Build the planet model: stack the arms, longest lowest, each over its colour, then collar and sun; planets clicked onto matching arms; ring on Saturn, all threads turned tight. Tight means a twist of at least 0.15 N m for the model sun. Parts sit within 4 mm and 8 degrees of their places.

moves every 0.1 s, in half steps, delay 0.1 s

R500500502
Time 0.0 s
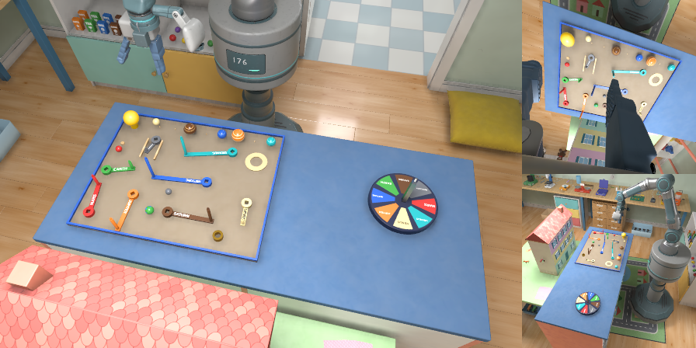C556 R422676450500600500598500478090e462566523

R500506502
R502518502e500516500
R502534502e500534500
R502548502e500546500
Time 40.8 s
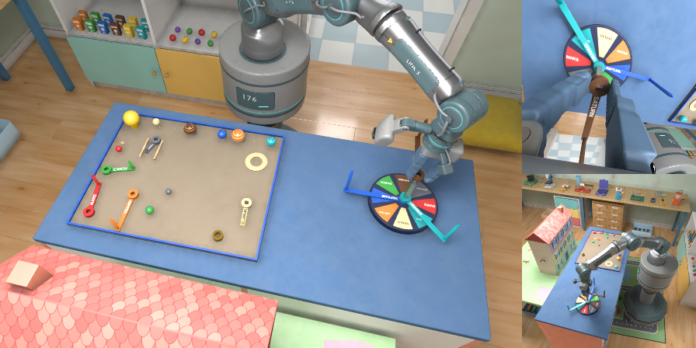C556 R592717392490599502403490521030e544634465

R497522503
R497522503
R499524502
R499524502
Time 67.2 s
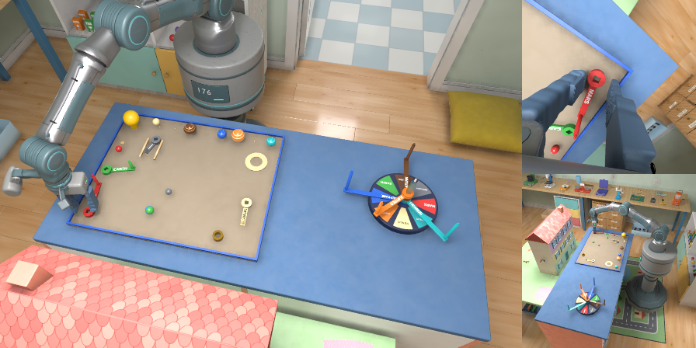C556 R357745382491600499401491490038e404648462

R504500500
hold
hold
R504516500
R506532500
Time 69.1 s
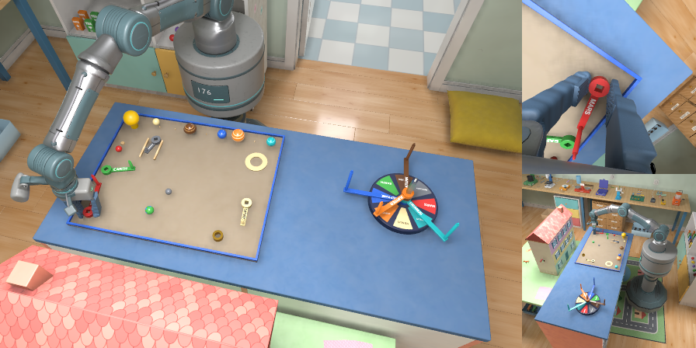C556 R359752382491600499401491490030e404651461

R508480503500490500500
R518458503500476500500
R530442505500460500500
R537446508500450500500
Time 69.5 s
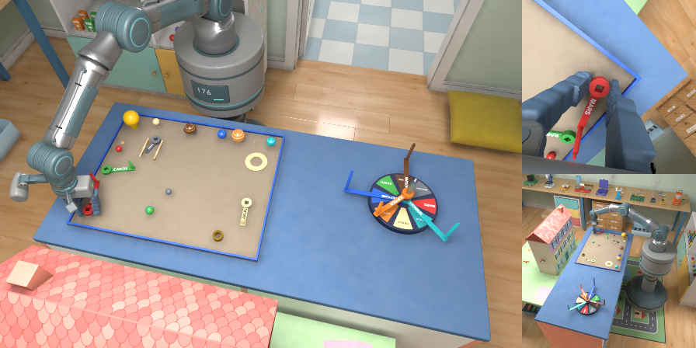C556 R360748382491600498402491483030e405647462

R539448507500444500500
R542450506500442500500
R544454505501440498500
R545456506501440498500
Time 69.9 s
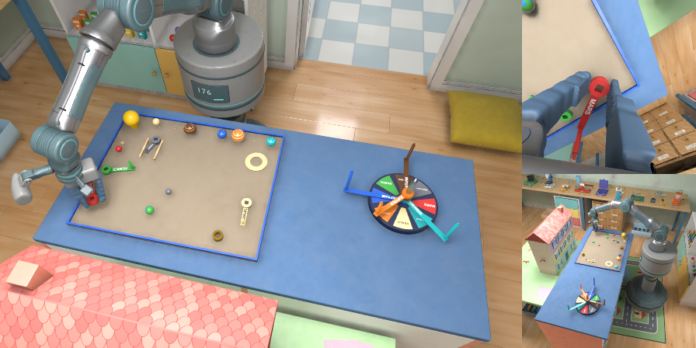C556 R369736383492600494419490443030e411633466

R544456508501440498500
R543456507500440500500
R543456508499440498500
R543456507499440498500
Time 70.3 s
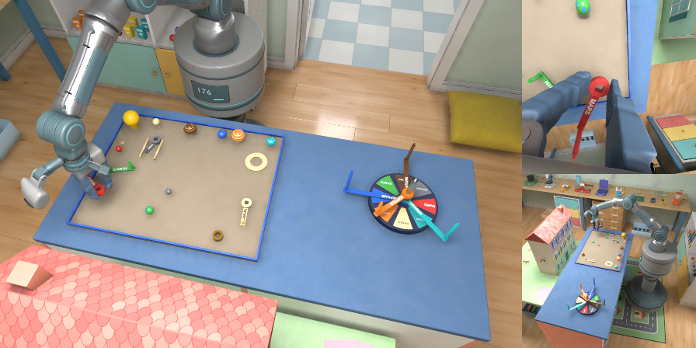C556 R377728384494600492446491416030e415626469

R543456509499440498500
R542458507502444499500
R535464507502452499500
R527472503500464498500
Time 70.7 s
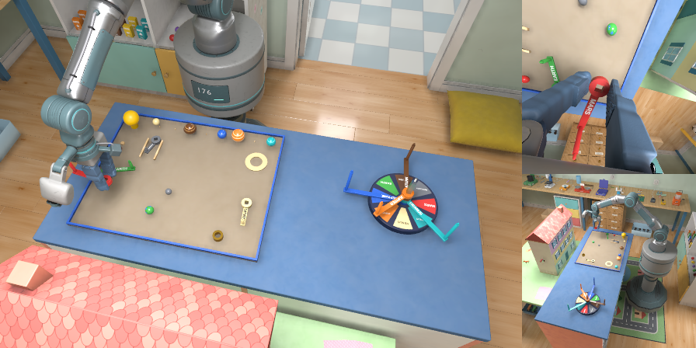C556 R385719385498600491485490402030e419619473

R516486505500480498500
hold
hold
R498502502500500500500
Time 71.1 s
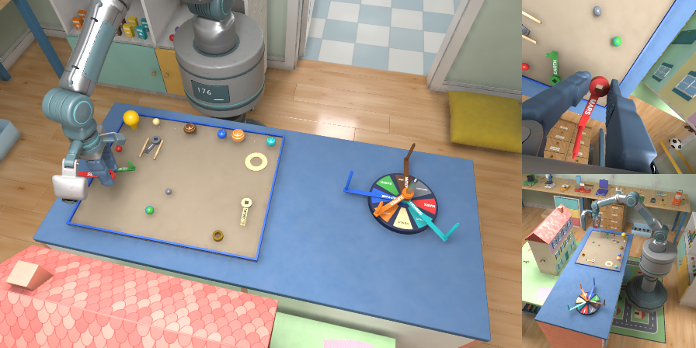C556 R389715386500600491502491400030e420617474

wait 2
R502500502
hold
B500503500
B500512500
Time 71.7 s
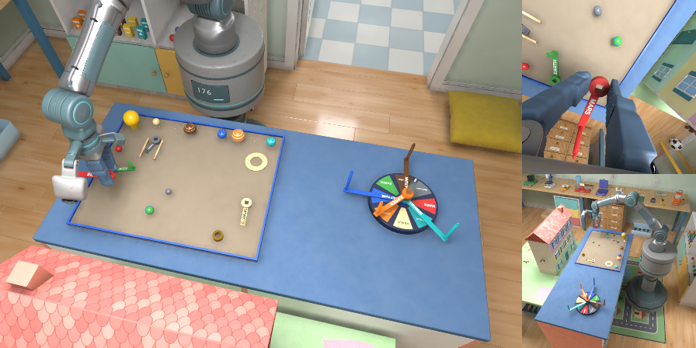C556 R389715386501600491502491400030e420617474

B500525500
B500539500
R504500500500500502500 B500550500
B500559500
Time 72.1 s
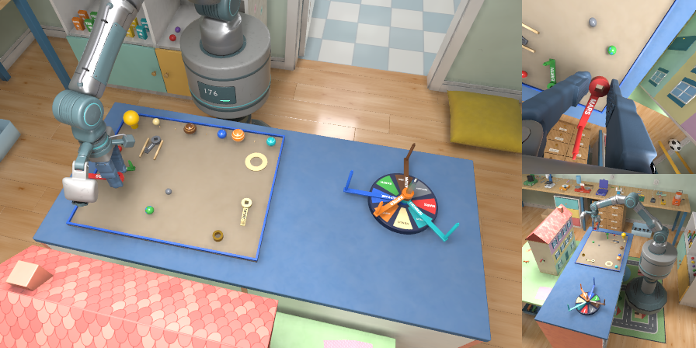C556 R397715384501600491502491400030e429617472

B499564500
B499567500
B500566501
B500561501
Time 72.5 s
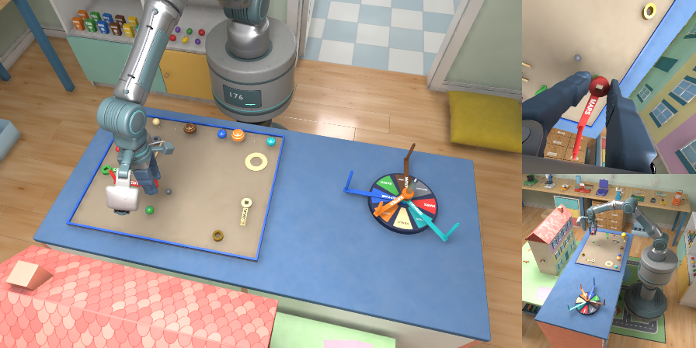C556 R423715378500600491502491400030e454617467

B500554500
B500544500
B500533500
B500519500
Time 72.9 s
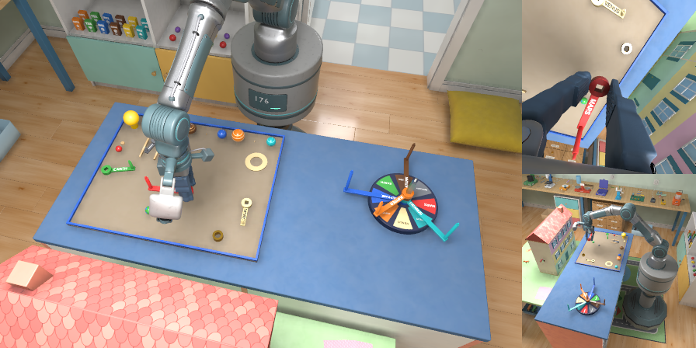C556 R445715373500600491502491400030e476617462

hold
hold
hold
hold
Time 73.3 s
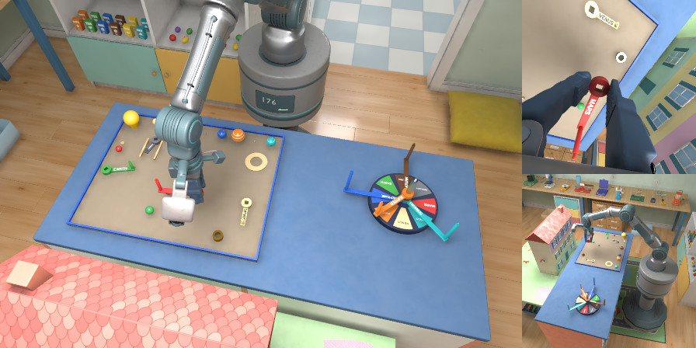C556 R450715372500600491502491400030e481617461

hold
R524500506500486500500
R552500510500470500500
R580498513500456500500
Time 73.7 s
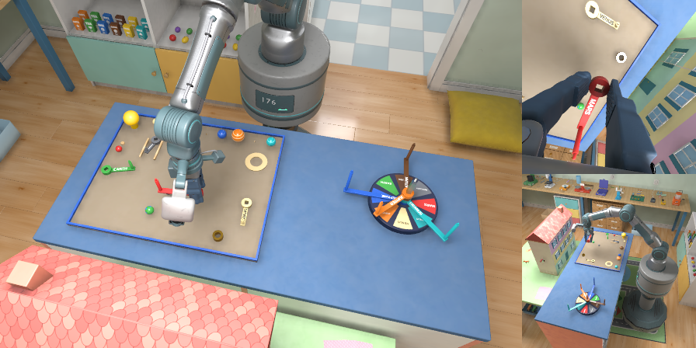C556 R451715373501600491505491401030e481616461

R593498514500446500500
R603498518500440500500
R606498517501438498500
R607498520501438498500
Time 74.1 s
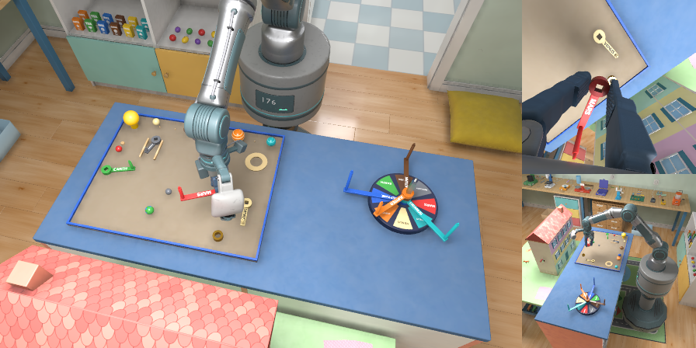C556 R469715375503600491541491409030e490611464

R605498518499438497500
R606498518500440497500
R606498518501440499500
R607500518502438499500
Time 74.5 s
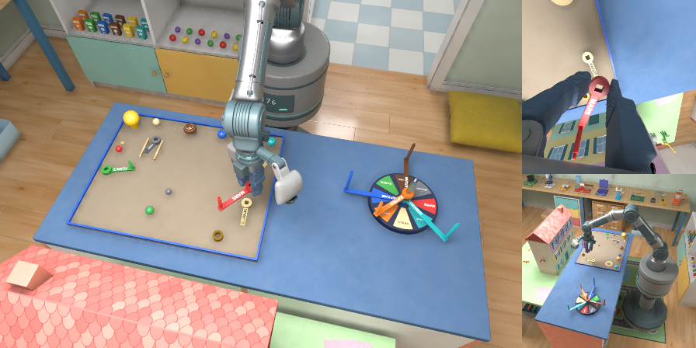C556 R490714378507600494576491436030e499607466

R604500520500438497500
R604498519499438498500
R603498519499438498500
R605498518500438500500
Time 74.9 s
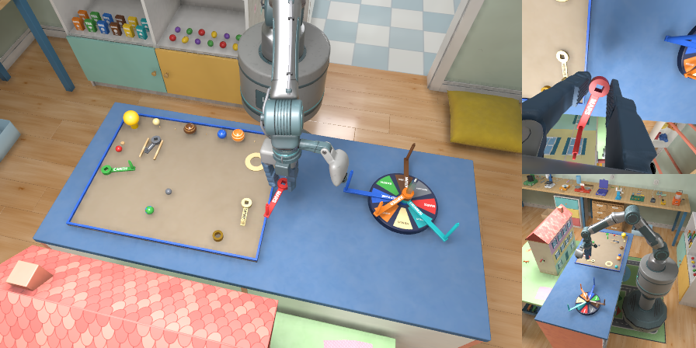C556 R512714382509600497596491475030e508605467

R604498518502440498500
R603498519502440498500
R601500518500438498500
R602500519500438498500
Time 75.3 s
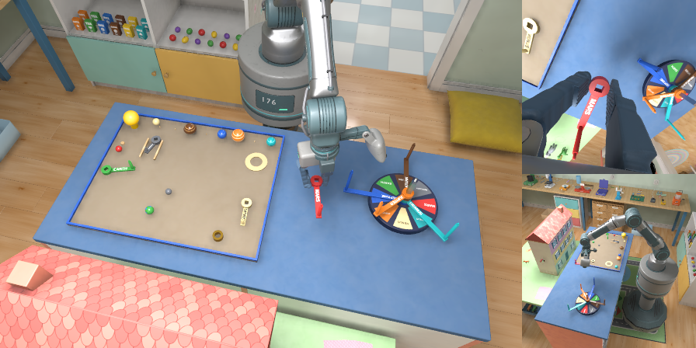C556 R536713386509600502597491524030e520606468

R603498517501438498500
R603498519501440498500
R604498519500440500500
R602498518500438500500
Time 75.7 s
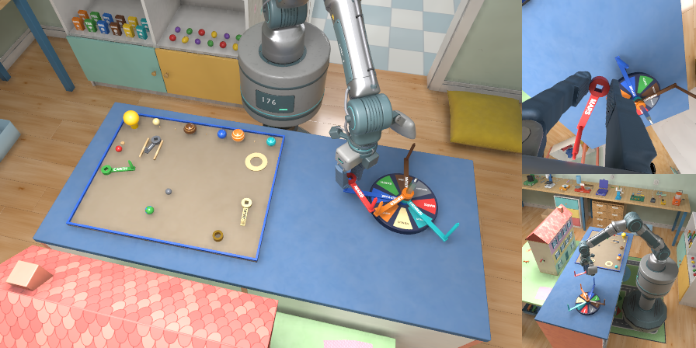C556 R555713389507600506580491559030e527607467

R602498518500438497500
R600500518500440497500
R600500517499440498500
R595502518500442500500
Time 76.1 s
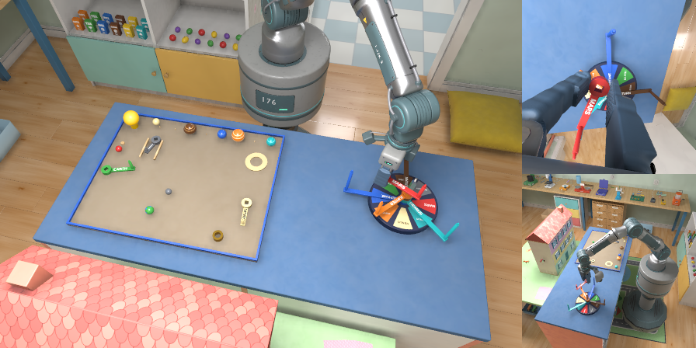C556 R576713392504600509547490588030e538612467

R585504516500448500500
R562512512501462498500
R540516508500476498500
R517512504500490498500
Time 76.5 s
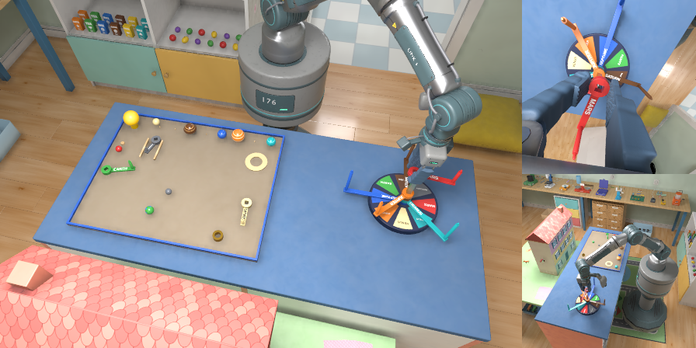C556 R594714395500600510512490599030e549618466

R506504503
hold
hold
hold
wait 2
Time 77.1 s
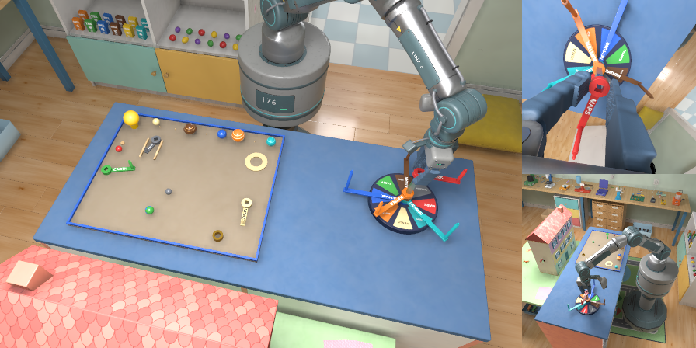C556 R596715395501600510508490599030e550619466

R496500502
hold
R496500502
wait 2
R498510500500498498500
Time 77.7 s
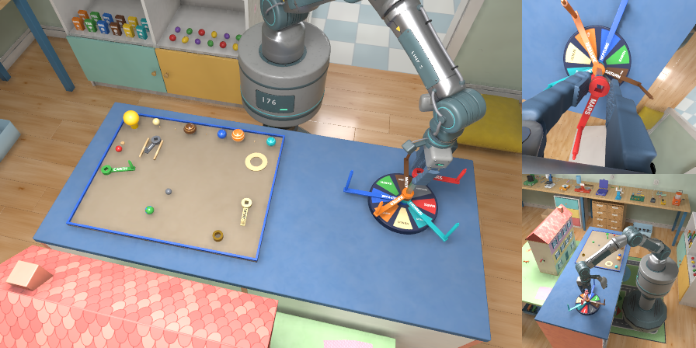C556 R596715395501600510508490599030e550619466

R498520500
R498526500
R498524502
R498524502
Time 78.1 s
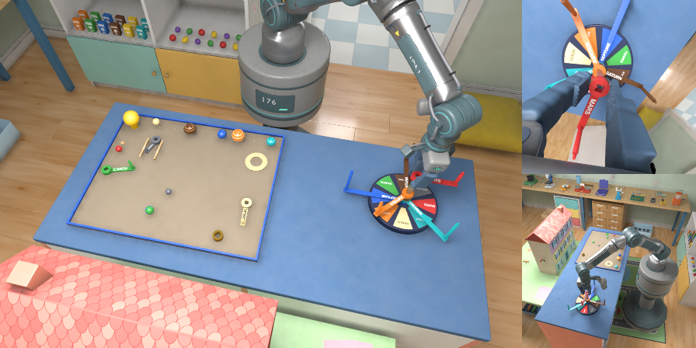C556 R596719395501600510507490599030e550620465

R498522502
R498522502
R498524502
R498532502
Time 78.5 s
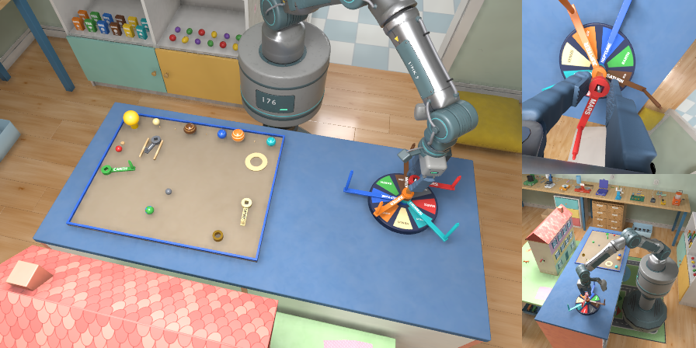C556 R596724395502600510507490599030e550621464

R496542502
R496548502
R496550502
R496540502
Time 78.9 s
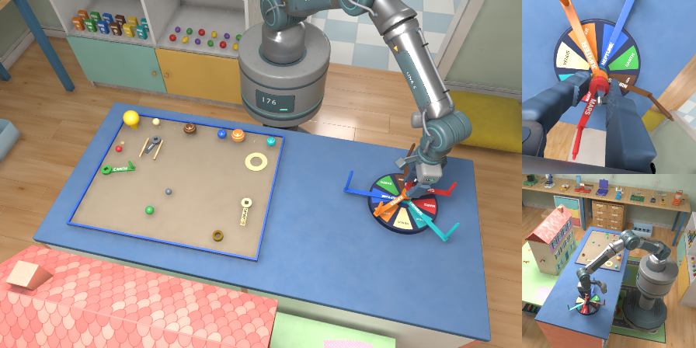C556 R596732395502600510507490599030e552624462

R496526502
R496512502
hold
hold
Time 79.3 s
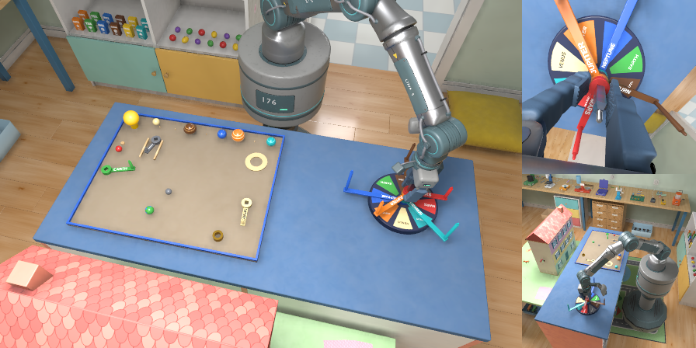C556 R596737395501600510507490599030e552627460

R498500502
hold
hold
hold
R498500502500500500510
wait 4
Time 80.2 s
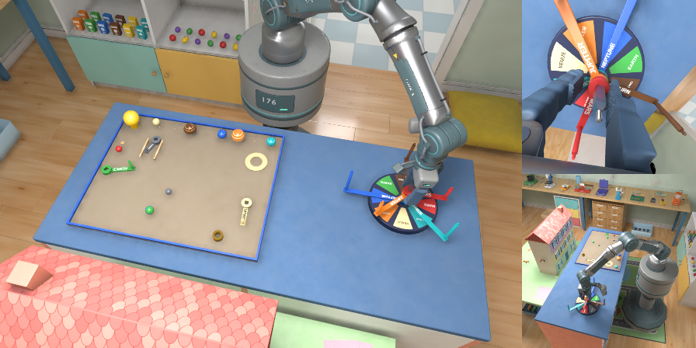C556 R596737395501599510507490599040e553627460

R498496504
R499494506
hold
hold
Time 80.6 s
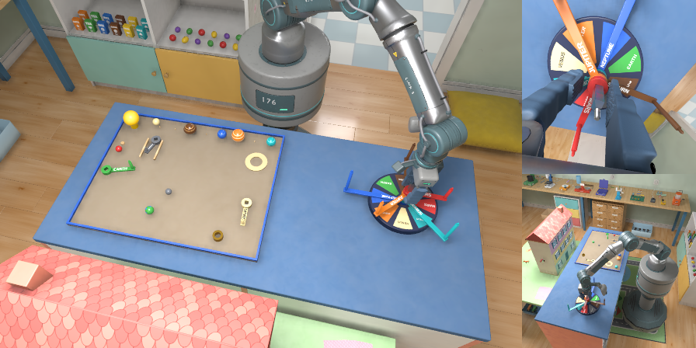C556 R596736396501600510507490599040e552626461

hold
R498474502
R496444502
R488412503
R476404506
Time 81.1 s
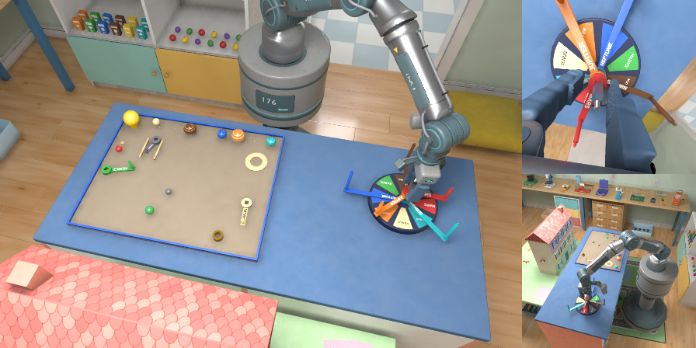C556 R596731396501600510507490599040e551624462

R445418509498502500500
R411446514500504500500
R389480516
R385502518500502500500
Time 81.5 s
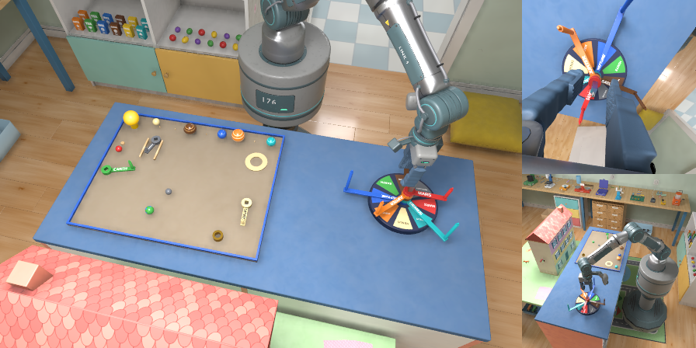C556 R585715397502600509508491599040e544613468

R383512519500504502500
R381512517
R381514516500504502500
R381514517
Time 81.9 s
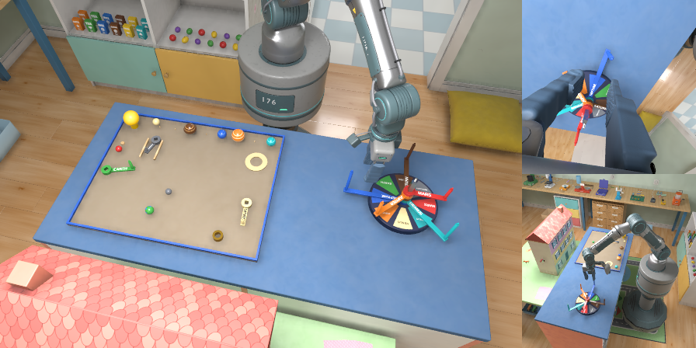C556 R562716400502600509510491599040e532605472

R383512517500504500500
R383512518
R383512517500504502500
R383514517
